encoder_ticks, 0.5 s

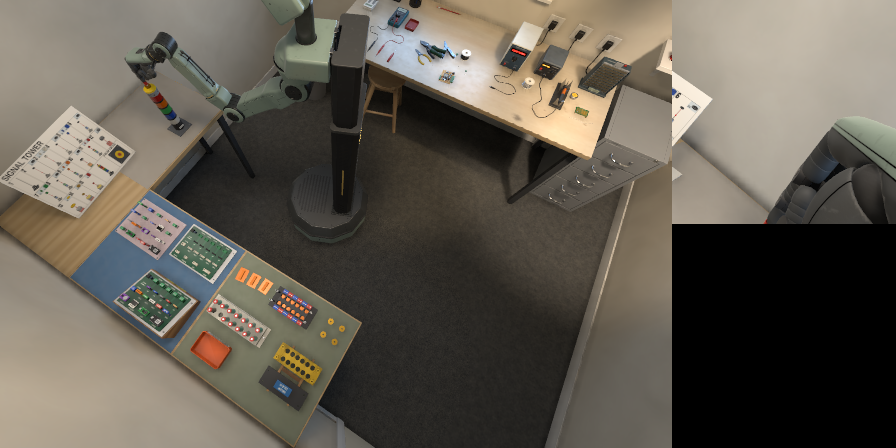R joints 6 49 103 1 -96 7, 796 -45 1104, 34 5 -94, 93 -18 33, 0, tips 27 53 96, 23 60 149, 8 53 90, -13 48 80. Torso joints 515. Base. Camera -197 850 2076, 5 -33 -94, -99 -15 0
2116,2604,3224,2062,958,2125,0,27,53,96,23,60,149,8,53,90,-13,48,80,515,0,0,2048

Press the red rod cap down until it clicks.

2115,2597,3221,2061,964,2125,0,27,53,97,24,55,148,8,52,90,-13,49,80,515,0,0,2048
